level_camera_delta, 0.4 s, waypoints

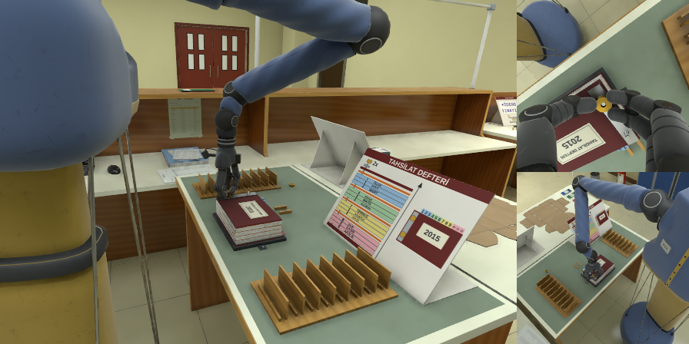R -100 446 1029, -1 100 -1, 25 1 97, 14, tips 0 -21 158, 15 14 160, -15 18 160. Base. Camera 1333, 1 33 94, 100 -3 0

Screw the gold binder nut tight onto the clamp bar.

R501501500500495500504t500497500i500503500m500503500 B500500500
